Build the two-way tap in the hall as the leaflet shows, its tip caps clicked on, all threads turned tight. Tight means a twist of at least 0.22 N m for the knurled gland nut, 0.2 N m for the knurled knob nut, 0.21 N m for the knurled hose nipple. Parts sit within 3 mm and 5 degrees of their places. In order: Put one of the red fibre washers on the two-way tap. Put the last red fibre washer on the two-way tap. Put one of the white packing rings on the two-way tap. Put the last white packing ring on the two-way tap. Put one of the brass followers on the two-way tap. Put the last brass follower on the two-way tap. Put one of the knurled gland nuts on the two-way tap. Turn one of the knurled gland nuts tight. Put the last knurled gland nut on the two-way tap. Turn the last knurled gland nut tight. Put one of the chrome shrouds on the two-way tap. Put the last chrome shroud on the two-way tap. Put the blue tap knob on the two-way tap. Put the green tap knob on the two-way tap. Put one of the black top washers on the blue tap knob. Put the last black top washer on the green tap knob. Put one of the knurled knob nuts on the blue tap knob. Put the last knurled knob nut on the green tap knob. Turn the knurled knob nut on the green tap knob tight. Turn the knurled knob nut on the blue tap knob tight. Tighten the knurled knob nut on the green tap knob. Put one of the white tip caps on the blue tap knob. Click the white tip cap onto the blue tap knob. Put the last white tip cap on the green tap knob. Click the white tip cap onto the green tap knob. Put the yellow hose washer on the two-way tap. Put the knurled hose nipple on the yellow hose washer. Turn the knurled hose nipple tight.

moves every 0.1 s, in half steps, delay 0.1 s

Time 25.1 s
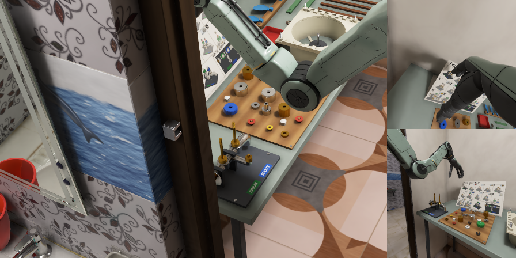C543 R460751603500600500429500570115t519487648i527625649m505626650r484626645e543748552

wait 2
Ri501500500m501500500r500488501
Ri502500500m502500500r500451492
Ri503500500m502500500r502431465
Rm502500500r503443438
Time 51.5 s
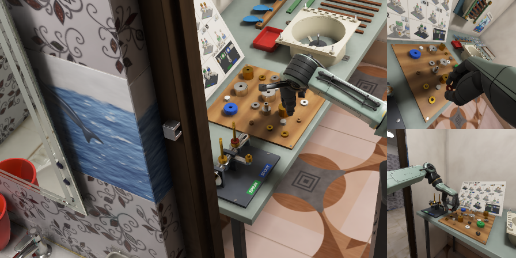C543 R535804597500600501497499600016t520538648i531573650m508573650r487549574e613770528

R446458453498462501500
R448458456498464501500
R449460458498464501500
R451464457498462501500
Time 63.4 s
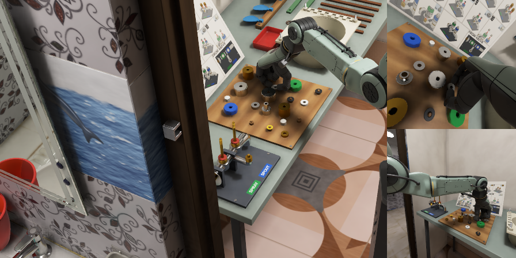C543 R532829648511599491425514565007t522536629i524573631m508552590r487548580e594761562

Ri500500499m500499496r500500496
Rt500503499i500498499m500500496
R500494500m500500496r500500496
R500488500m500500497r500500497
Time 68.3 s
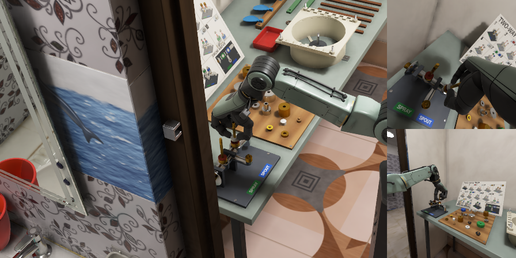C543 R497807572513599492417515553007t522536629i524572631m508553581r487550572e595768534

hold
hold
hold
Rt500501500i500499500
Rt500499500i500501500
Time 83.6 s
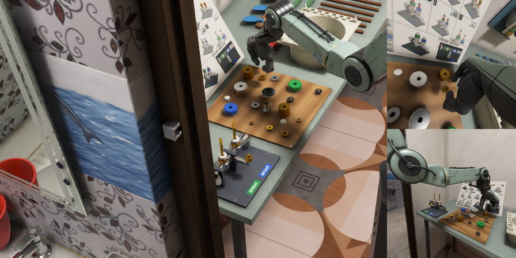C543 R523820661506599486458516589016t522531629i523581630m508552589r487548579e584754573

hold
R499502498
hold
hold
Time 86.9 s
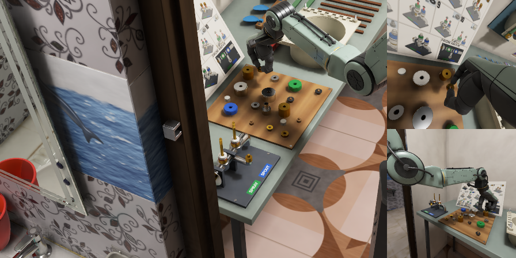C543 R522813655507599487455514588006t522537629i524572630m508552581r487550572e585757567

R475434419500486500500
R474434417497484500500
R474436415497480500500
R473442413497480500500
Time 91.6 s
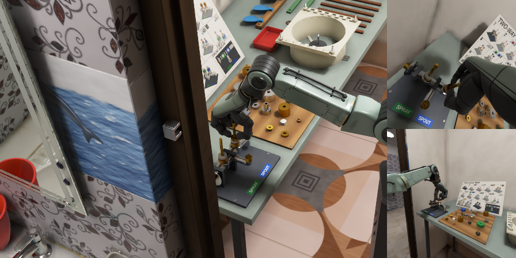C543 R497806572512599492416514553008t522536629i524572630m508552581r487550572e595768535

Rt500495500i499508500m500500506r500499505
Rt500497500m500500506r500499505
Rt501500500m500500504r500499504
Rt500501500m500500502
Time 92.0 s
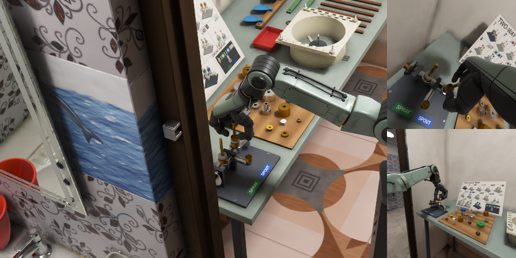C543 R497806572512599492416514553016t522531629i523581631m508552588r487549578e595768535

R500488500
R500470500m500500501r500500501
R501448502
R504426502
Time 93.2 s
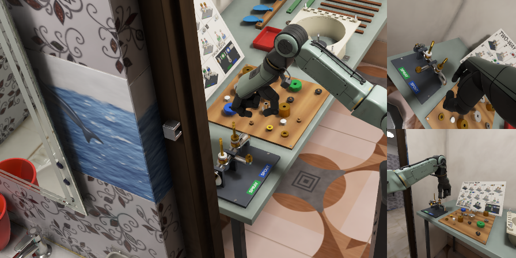C543 R516799584514599497402514517016t522532629i523581631m508552589r487548580e601768536

R555546531502464499500
R557550533500466500500
R553554531500470500500
R541560525502476499500
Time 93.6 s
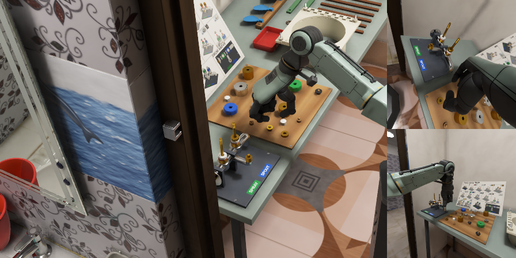C543 R530812592514599502402514488016t522532629i523581631m508552589r487548580e606769536

R526558515502486499500
R512548506
R504530502500498500500
hold
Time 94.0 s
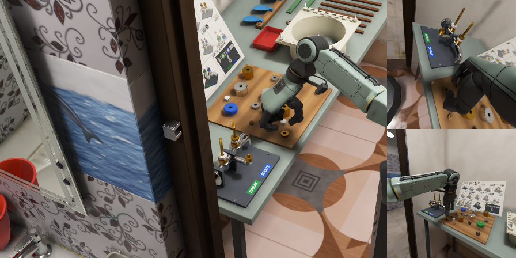C543 R533822594514599503403514481016t522532629i523581631m508552589r487548580e607769536

hold
R500500500
hold
R500506500
R500516500
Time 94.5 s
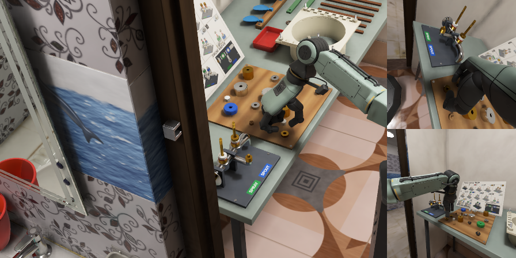C543 R533822594514599503403514481016t522532629i523581631m508552589r487548580e607769536

R499522498
R499524498
R500520500
R500516500
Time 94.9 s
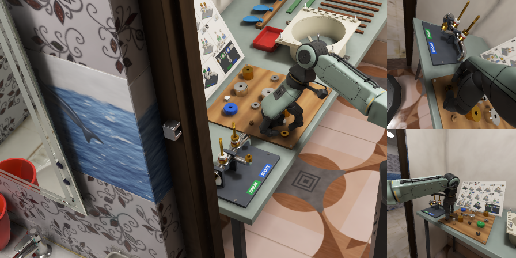C543 R533827594514599503403514481016t522532629i523581631m508552589r487548580e607769536

R498508501
R500504500
hold
hold
R503502500t500504500i500498501
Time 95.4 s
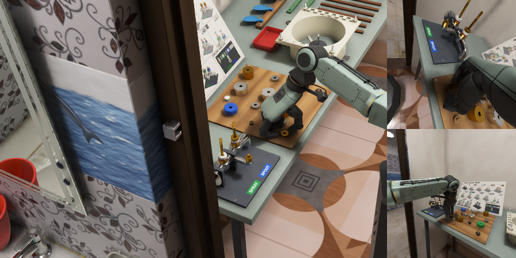C543 R533829594514599503403514481015t522532629i523580630m508552589r487548580e607769536

R504502502t500505500i500496501
hold
R503502500t500503500i500495500
Ri500495500
Rt500499500i501495500
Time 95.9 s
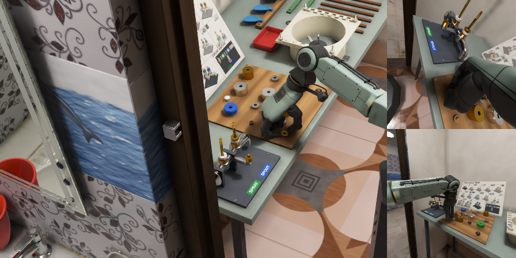C543 R533829594514599503403514481007t522537629i524575630m508552589r487548580e607769536

Rt500498499i500500499
Rt500500499i500499499m500500497r500501497
Rt501502499m500500496r500500496
Ri500498500m500500496
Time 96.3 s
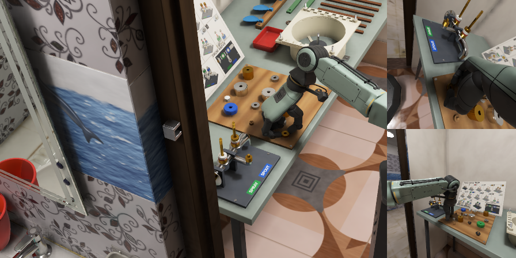C543 R533829594514599503403514481008t522536628i524573630m508552589r487549579e607769536

R500496500t500502500m500500496r500500497
R500490500m500500496r500500497
R500482500t500502499i501497499r500501497
R499472498t500503499m500501498
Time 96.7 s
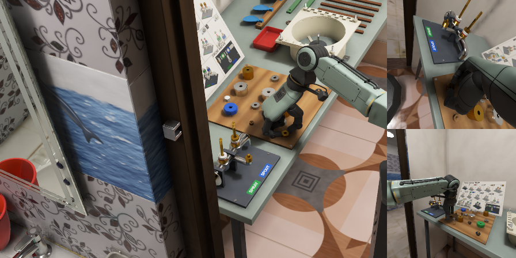C543 R534828594514599503403514481007t522536629i524573630m508552583r487549574e607769536

R494452495500502500500r500501498
R484432489500506500500i500497499
R471420477499514498500
R458418466499524498500
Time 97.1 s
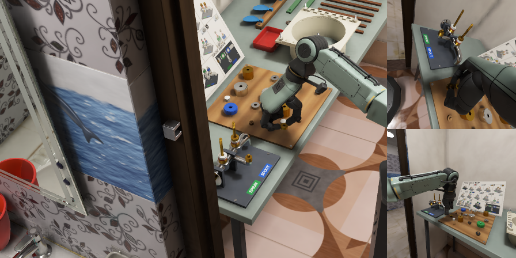C543 R531815592514599503402514484007t522536629i524572630m508553581r487550571e606769536

R451422461500530500500
R449426461500532500500
R446432458500534500500
R442440456498534501500
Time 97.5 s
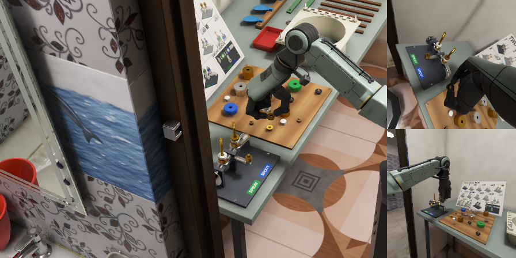C543 R520798583515599500401515507007t522536629i524572630m508553581r487550571e603769536

R439452451498534501500
R435462449500534500500
R428472443500534500500
R423482440498532501500
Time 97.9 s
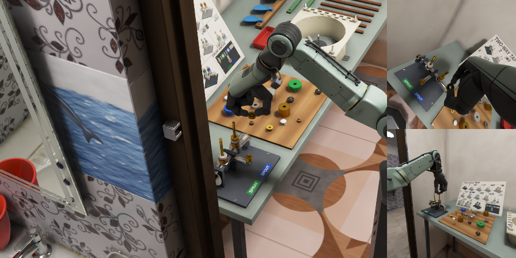C543 R506788572514599496407515533007t522536629i524572630m508553581r487550571e594767536

R423492440498528501500
R431500444498524501500
R453512460498514501500
R476520481500506503500
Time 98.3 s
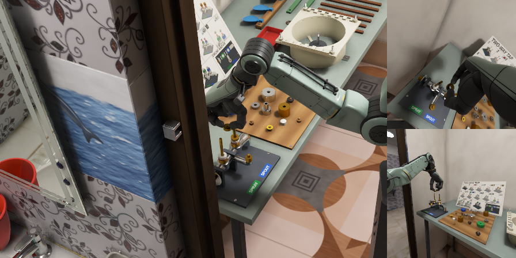C543 R490787559513599492416515551007t522536629i524572630m508553581r487550571e584765534

R492514493
hold
R500500500500500500500
hold
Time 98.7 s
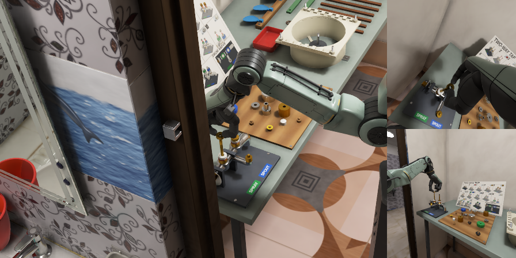C543 R488789557512599492416514553007t522536629i524572630m508553581r487550571e585765534

R500500500
R501504502
R500506500
R500506500
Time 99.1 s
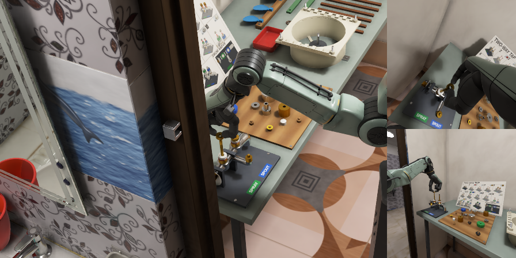C543 R488790557512599492416515553007t522536629i524572630m508553581r487550571e585765534

R500506500
R500506500
R500506500
hold
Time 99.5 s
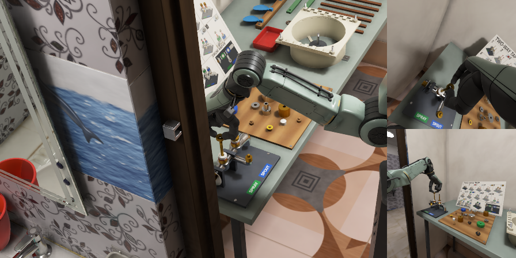C543 R488791557512599492416515553007t522536629i524572630m508553581r487550571e585765533

hold
hold
R500516500
R500530500
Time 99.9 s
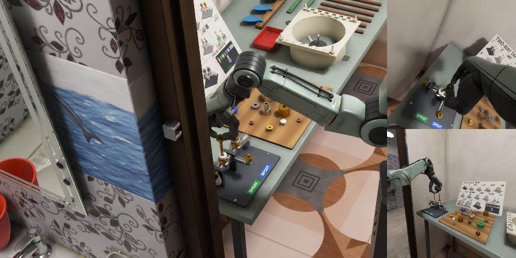C543 R488792557512599492416515553007t522536629i524572630m508553581r487550571e585765533

R500542500
R500546500i500499500r500500501
R500542500m500500501
R500532500
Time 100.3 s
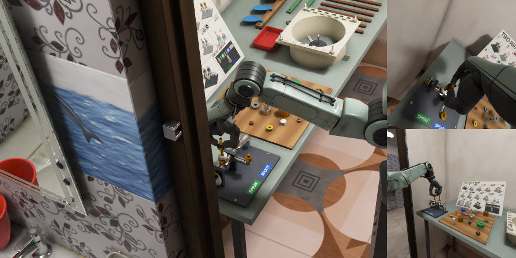C543 R488800557513599492416515553007t522537629i524571630m508553581r487550572e588766533

R500524500r500500501
R500516500
R500508500t501502499
hold
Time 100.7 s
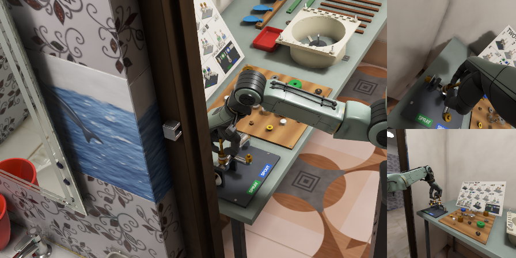C543 R488806558512599492416515553007t522537629i524571630m508553582r487550573e590767532

hold
hold
hold
hold
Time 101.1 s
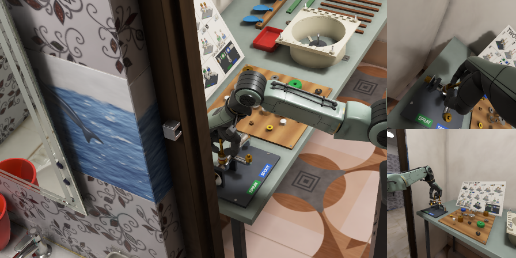C543 R488806557512599492416514553007t522537629i524571630m508553582r487550573e590767532

hold
Rt500503499r500500499
Rt500502499
Rt500501500i500499500r499500500
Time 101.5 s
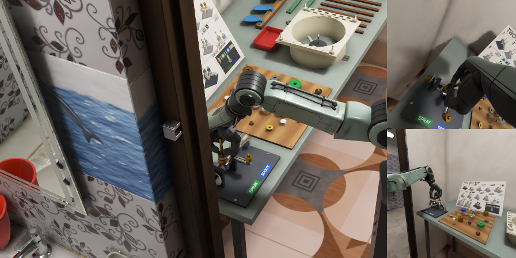C543 R488806557512599492416514553007t522537629i524571630m508553582r487550573e590767532

Rt500499500i500501500r500500501
hold
Rt500499500i500502500
Rt500498500i499504500m500500502r500500501
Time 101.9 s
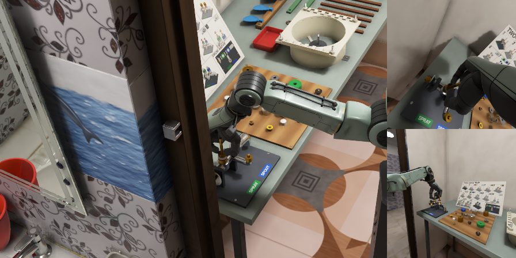C543 R488806557512599492416515553008t522536629i524572630m508553582r486550573e590767532

Rt500495500i499507500m500499504r500499504
Rt500496500i499507500m500499506r500499505
Rt500498500r500499504
Rm500500503r500500503
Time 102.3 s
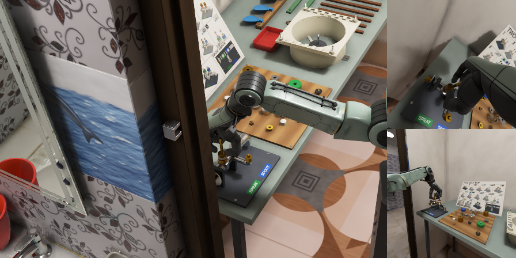C543 R488806557512599492416515553016t522531629i523580630m508552587r487549578e590767532

R500496500t500501500
R500478500r500500501
R500458500m500500501
R500436500
